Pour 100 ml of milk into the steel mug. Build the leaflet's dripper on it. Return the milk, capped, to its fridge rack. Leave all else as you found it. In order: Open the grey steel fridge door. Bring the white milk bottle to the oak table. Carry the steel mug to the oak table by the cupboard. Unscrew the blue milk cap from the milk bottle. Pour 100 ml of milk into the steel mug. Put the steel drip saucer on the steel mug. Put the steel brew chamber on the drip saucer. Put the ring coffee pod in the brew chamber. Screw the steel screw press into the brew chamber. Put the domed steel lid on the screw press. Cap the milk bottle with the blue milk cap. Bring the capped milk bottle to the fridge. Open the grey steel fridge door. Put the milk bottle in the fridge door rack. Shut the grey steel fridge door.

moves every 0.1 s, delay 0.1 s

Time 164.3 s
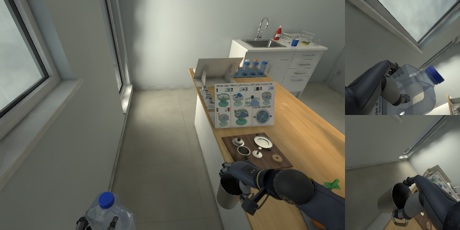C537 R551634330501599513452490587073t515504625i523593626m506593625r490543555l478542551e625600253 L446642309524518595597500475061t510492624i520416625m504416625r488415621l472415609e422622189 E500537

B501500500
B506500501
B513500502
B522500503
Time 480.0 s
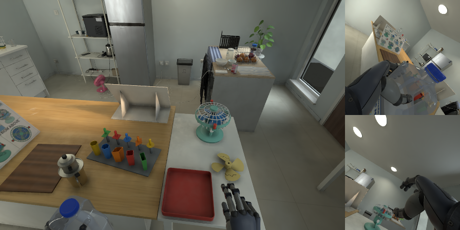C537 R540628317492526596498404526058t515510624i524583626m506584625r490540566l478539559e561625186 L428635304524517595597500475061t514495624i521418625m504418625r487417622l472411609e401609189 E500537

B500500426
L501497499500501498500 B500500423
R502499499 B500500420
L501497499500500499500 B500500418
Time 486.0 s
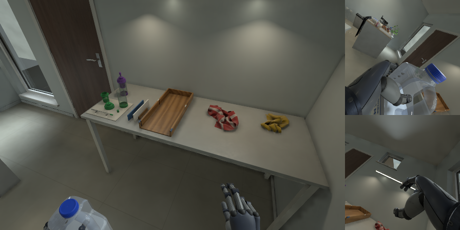C537 R540627317491526596498403526058t515510624i524583626m506584625r490540566l478539559e562625194 L428635304524517595597500476061t514494624i521418625m504418625r487417622l473416609e402609188 E500537

L499499501 B562504569
B565505573
B569505576
B571505579
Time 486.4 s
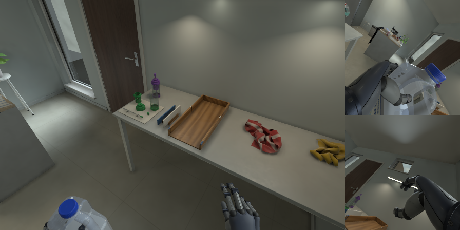C537 R540627317491526596498403526058t515510624i524583626m506584625r490540566l478539559e562625194 L428635303524518595597500475061t514494624i521418625m504418625r487417622l473416609e402609187 E500537

B572506581
B573506583
B574506582
B574506582
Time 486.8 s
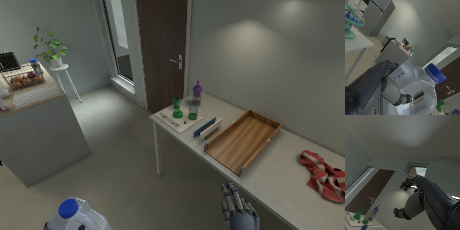C537 R540628317491526596498403526058t515510624i524583626m506584625r490540566l478539559e562625194 L428635303524518595597500475061t514494624i521418625m504418625r487417622l473416609e402609187 E500537

B573506582
L499498498 B572506580
B570506578
B568505576
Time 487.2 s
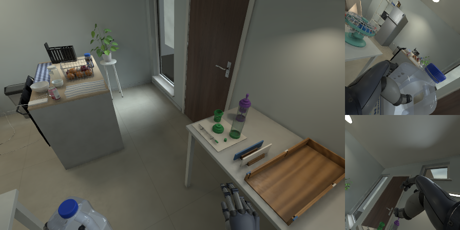C537 R540628317491526596498403526058t515510624i524583626m506584625r490540566l478539559e562625194 L428635303524518595597500475061t514494624i521418625m504418625r487417622l473416609e402609187 E500537

B565505572
Lt510451488m500515496r501507500l499501500 B562505569
B558504564
B553504558
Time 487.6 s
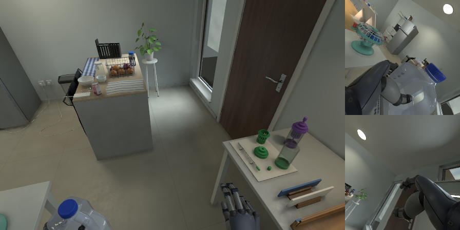C537 R540628317491526596498403526058t515510624i524583626m506584625r490540566l478539559e562625192 L428635303524518595597500475061t514494624i521418625m503418625r487417622l472417609e402608186 E500537

B548503553
Ll500502500 B543503547
R501499497 L501497498 B537502540
B532502533
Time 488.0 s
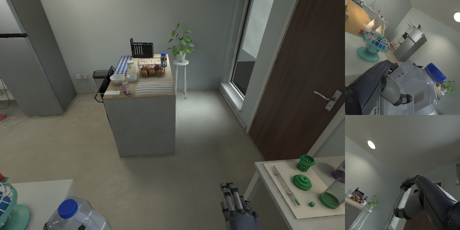C537 R540628317491526596498403526058t515510624i524583626m506584625r490540566l478539559e562625191 L428635303524518595597500475061t515494624i520418625m503418625r487417622l472417609e402609186 E500537

B526502525
B519501518
R501499497 B513501510
L501497497 B507501505
